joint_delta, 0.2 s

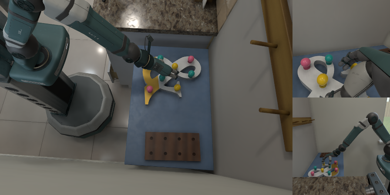R joints -2 30 112 -11 48, 675 62 89, 32 46 -83, 83 -56 0, 69, tips 15 5 125, 24 89 125, 7 89 125. Torso joints 550. Base. Camera 633 -366 895, -5 31 -95, 99 16 0

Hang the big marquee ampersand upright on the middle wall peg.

R500526499476499499t500501500i500500500m500500500 B500500500
